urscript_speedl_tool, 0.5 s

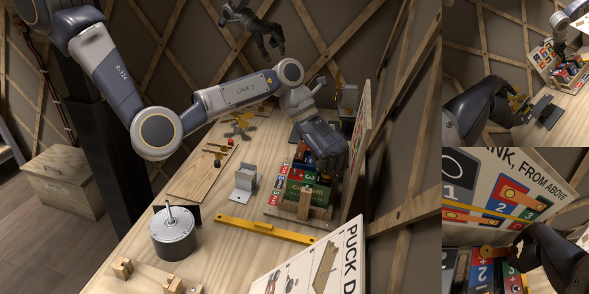R 223 441 515, 8 100 -3, 62 -7 -79, 15, tips 16 26 124, 16 68 126, 7 44 66, -10 42 57, -22 41 53. L 167 314 980, 36 85 -37, -59 52 61, 31, tips 15 -15 125, 15 -78 125, 6 -43 74, -10 -41 66, -22 -39 59. Base. Camera 574, -3 57 82, 100 5 0

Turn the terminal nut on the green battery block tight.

speedl(in_tool([0.001, -0.003, -0.001, -0.18, -0.42, -1.98]), a=5) # right
rq_move(214) # right
set_thumb([0.000, 0.000, 0.000]) # right
set_index([0.000, 0.000, 0.000]) # right
set_middle([-0.001, 0.000, 0.010]) # right
set_ring([0.000, -0.005, 0.009]) # right
set_little([0.001, -0.002, 0.009]) # right
speedl(in_tool([0.001, 0.000, 0.000, 0.00, 0.00, 0.00]), a=5) # left
rq_move(174) # left
set_thumb([0.000, 0.000, 0.000]) # left
set_index([0.000, 0.000, 0.000]) # left
set_middle([0.000, 0.000, 0.000]) # left
set_ring([0.000, 0.000, 0.000]) # left
set_little([0.000, 0.000, 0.000]) # left
set_base([0.000, 0.000, 0.000])
